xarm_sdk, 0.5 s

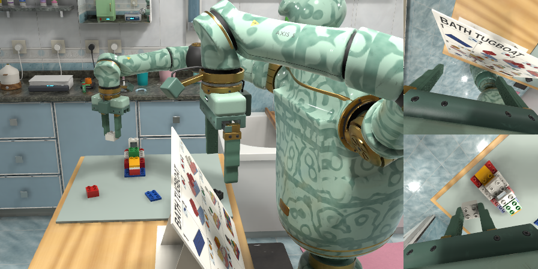R 564 -434 111, 1 -1 -100, -81 58 -1, 30. L 405 295 314, -1 0 -100, 0 -100 0, 110. Base. Camera 591 967 619, -21 -91 -35, -98 22 0
right.set_servo_cartesian([563.9, -433.6, 110.6, -179.2, -0.5, -125.5])
right.set_gripper_position(236)
left.set_servo_cartesian([405.5, 295.0, 313.8, -179.7, 0.4, 0.0])
left.set_gripper_position(850)
base.move(0.0, 0.0, 0.0)

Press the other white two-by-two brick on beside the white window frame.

right.set_servo_cartesian([504.1, -420.3, 139.0, -180.1, -0.2, -97.0])
right.set_gripper_position(153)
left.set_servo_cartesian([405.3, 295.0, 313.9, -179.7, 0.4, 0.0])
